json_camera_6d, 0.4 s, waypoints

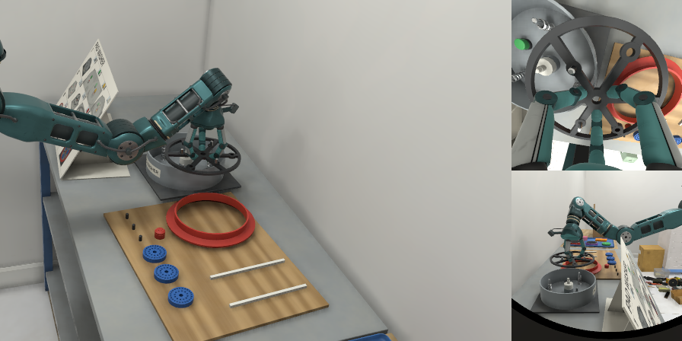R -143 -45 1713, -13 87 48, 19 50 -85, 31, tips 0 -24 151, 20 12 151, -21 12 152. Base. Camera 945, 13 -86 -49
{"arm": {"position": [-0.143, -0.045, 1.713], "rotation": [0.973, 0.021, 0.230, 0.189, 0.498, -0.846], "gripper": 0.031, "thumb": [0.000, -0.024, 0.151], "index": [0.020, 0.012, 0.151], "middle": [-0.021, 0.012, 0.152]}, "base": [0.000, 0.000, 0.000]}

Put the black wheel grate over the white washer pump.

{"arm": {"position": [-0.182, -0.084, 1.789], "rotation": [0.897, -0.100, 0.431, 0.421, 0.492, -0.762], "gripper": 0.016, "thumb": [0.000, -0.001, 0.139], "index": [-0.009, -0.006, 0.131], "middle": [0.010, -0.006, 0.131]}, "base": [0.000, 0.000, 0.000]}
